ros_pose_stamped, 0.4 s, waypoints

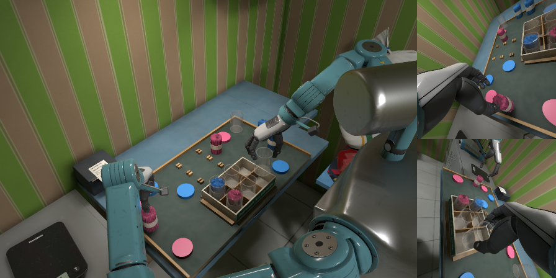R 409 -75 158, 0 0 -100, 70 71 0, 45, tips 15 16 124, 22 77 125, 4 77 125. L 550 272 145, -1 0 -100, -71 71 1, 52, tips 15 -13 125, 21 -80 125, 4 -81 125. Base. Camera 35 558 824, 53 -55 -64, -73 -68 -2
right_pose: {position: {x: 0.4093, y: -0.0753, z: 0.1579}, orientation: {x: 0.380, y: 0.925, z: -0.001, w: 0.003}}
right_gripper: {position: 0.0454}
right_thumb: {thumb_x: 0.0154, thumb_y: 0.0162, thumb_z: 0.1244}
right_index: {index_x: 0.0216, index_y: 0.0765, index_z: 0.1252}
right_middle: {middle_x: 0.0038, middle_y: 0.0766, middle_z: 0.1252}
left_pose: {position: {x: 0.5504, y: 0.2716, z: 0.1453}, orientation: {x: 0.383, y: -0.924, z: -0.004, w: 0.005}}
left_gripper: {position: 0.0521}
left_thumb: {thumb_x: 0.0152, thumb_y: -0.0130, thumb_z: 0.1249}
left_index: {index_x: 0.0214, index_y: -0.0797, index_z: 0.1254}
left_middle: {middle_x: 0.0037, middle_y: -0.0806, middle_z: 0.1254}
base: {forward: 0.0000, left: 0.0000, turn_left: 0.000}

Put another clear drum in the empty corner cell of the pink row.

right_pose: {position: {x: 0.4096, y: -0.0689, z: 0.1454}, orientation: {x: 0.380, y: 0.925, z: 0.001, w: 0.002}}
right_gripper: {position: 0.0304}
right_thumb: {thumb_x: 0.0162, thumb_y: 0.0271, thumb_z: 0.1224}
right_index: {index_x: 0.0213, index_y: 0.0692, index_z: 0.1242}
right_middle: {middle_x: 0.0040, middle_y: 0.0724, middle_z: 0.1236}
left_pose: {position: {x: 0.5540, y: 0.2780, z: 0.1330}, orientation: {x: 0.383, y: -0.924, z: -0.005, w: 0.003}}
left_gripper: {position: 0.0525}
left_thumb: {thumb_x: 0.0153, thumb_y: -0.0129, thumb_z: 0.1249}
left_index: {index_x: 0.0213, index_y: -0.0796, index_z: 0.1254}
left_middle: {middle_x: 0.0037, middle_y: -0.0807, middle_z: 0.1253}
base: {forward: 0.0001, left: 0.0002, turn_left: 0.000}
